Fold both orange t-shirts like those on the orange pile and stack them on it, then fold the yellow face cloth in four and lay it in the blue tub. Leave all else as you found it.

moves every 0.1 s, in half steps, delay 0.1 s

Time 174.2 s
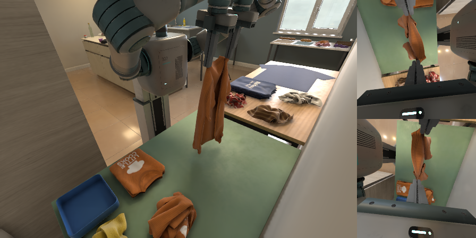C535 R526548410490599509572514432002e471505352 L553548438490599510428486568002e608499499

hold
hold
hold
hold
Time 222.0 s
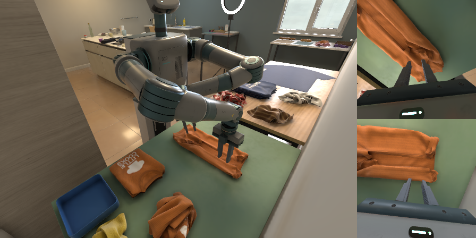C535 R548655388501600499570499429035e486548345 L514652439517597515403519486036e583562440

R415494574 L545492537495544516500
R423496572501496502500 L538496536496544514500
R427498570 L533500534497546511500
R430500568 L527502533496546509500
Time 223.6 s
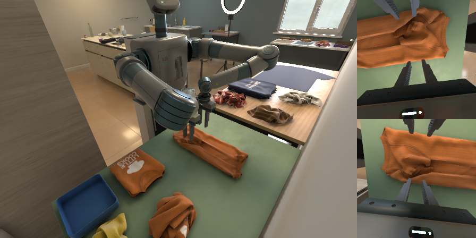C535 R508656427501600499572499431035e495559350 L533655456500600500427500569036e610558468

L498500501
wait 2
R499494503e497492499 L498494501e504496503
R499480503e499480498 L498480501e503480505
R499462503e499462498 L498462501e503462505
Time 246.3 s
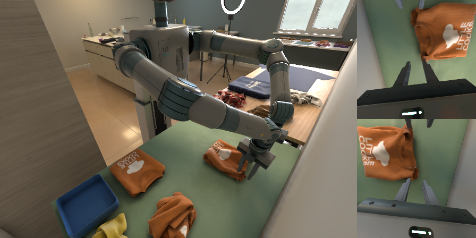C535 R568657366494600507565509424040e499550350 L597657398493600506421491561040e612551468

R481462490493546492500 L510464518493454492500
R478468494494548494500 L506468519493452492500
R476470493493548492500e473466485 L504470523493452492500
R474472498493548492500 L502470524492452493500
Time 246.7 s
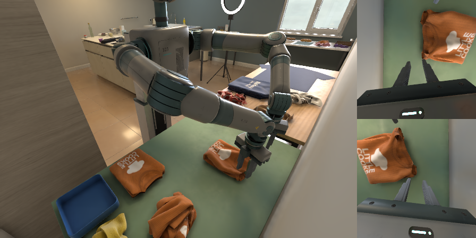C535 R566651364499600503545503411040e493544346 L599651400497600501408497540040e615544473

R470474500493548492500 L499474528492452493500e512468525
R468478504494548494500 L498478529494452494500
R464482506494548494500 L494482531494452494500
R463486507494548494500e479476491 L491486533494452494500
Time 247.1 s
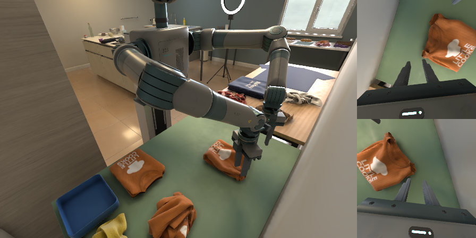C535 R561647364504600499519498402040e488538344 L599647404502600496401502514040e618538478

R466490509494542494500 L491490533494458494500
R471494509495534496500 L490494528495466496500
R480496509496522497500 L493496520496478497500
R489498504
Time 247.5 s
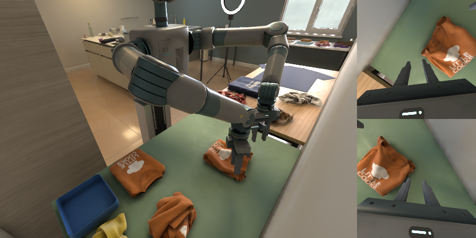C535 R556646365506600495497495400040e484534342 L598646409506600494401505492040e619534481

hold
hold
hold
R497498506504506498510 L494498501499494503510
R498498513506514499500 L487500501498486505500
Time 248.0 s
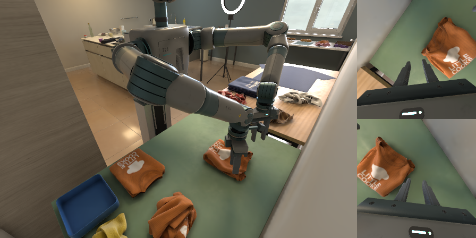C535 R555646365506600494494494400040e484534342 L598646409506600493401505488040e619534482

R496500518511526499500 L478502498499474510500
R496504523515534498500 L471506498498466513500
R497508524517540498500 L470510496497462515500
R497512524517542498500 L469514497497460515500
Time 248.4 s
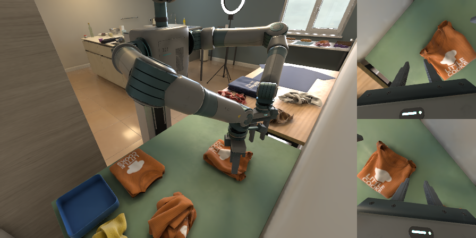C535 R555646367507600498483499402050e483535342 L595646409503600493403501477050e620535482

R497514524517542498500e490522494 L471518498495458516500
R496516523517542498500 L473520497495458516500
R498518522516542496500 L476524497496458518500e505528509
R500522521517542498500 L478526498496458518500
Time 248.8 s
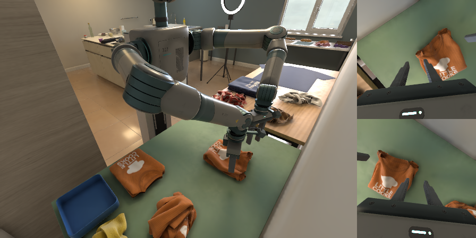C535 R555648371508600505461508408050e481538340 L591649408496600491411492456050e620539483

R500524516517542498500 L481528499496458518500
R502524515517540498500 L483530498495460516500
R501528513514534497500 L487530498496468514500
R502532512510524497500 L487532498498476508500
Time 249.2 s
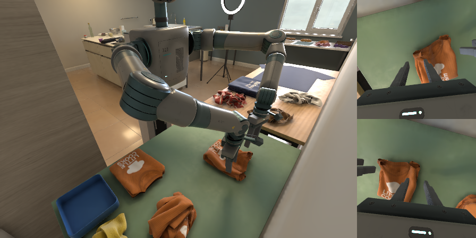C535 R555652373512599512441517421050e478543339 L588654408489599488424483437050e621544485

R501540511505514497500e506532503 L490540499498486505500
R502548508e516534507 L490546499
R502556508e522538511 L492554498
R502562508 L493556499
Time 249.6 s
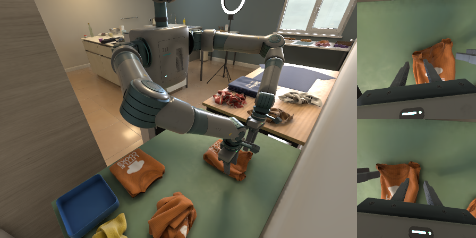C535 R556658375514598515433521429050e478548339 L586660407486598485432480429050e621549485

R501558506500500500500 L496552500
R498550505 L497544499
R499530503 L498528501
L498514501
